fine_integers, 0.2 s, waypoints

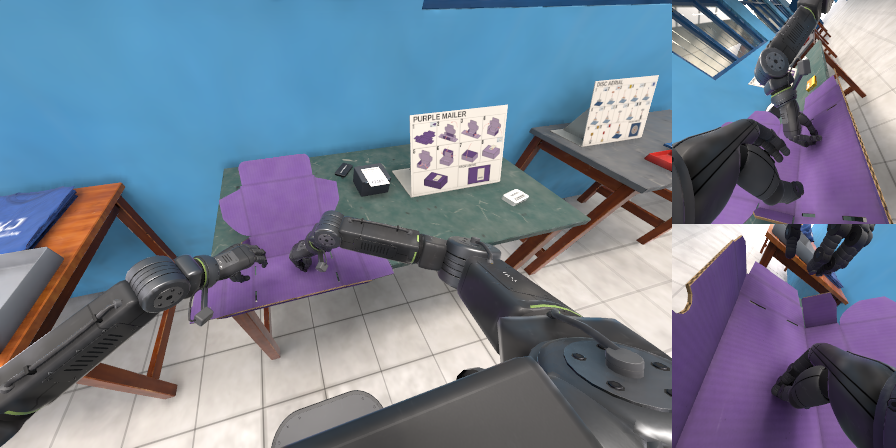R 491 -30 793, -4 -9 -100, 49 87 -10, 0, tips 11 41 103, 17 38 104, 4 41 104, -10 42 101, -23 44 92. L 454 91 896, 28 -16 -95, -44 86 -27, 35, tips 12 -15 105, 17 -63 105, 3 -63 106, -10 -63 102, -23 -65 92. Base. Camera 126 -20 1374, 65 -19 -74, -27 -96 0
49131,-2999,79349,-7910,-30202,1515,0,1062,4107,10282,1725,3849,10390,375,4109,10417,-992,4228,10082,-2331,4371,9174,45416,9149,89638,-7062,28016,-3253,3470,1249,-1543,10463,1739,-6273,10521,311,-6272,10562,-1016,-6337,10223,-2320,-6517,9194,0,0,0

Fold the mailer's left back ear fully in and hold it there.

48849,-3331,77969,-7926,-30117,1550,28,1458,5460,9681,1649,3245,10104,422,3686,10306,-994,4138,10076,-2324,4375,9174,49123,11213,89638,-4716,28561,-1543,3445,1248,-1643,10463,1740,-6264,10521,311,-6251,10568,-1016,-6237,10223,-2335,-6452,9195,-43,-12,1
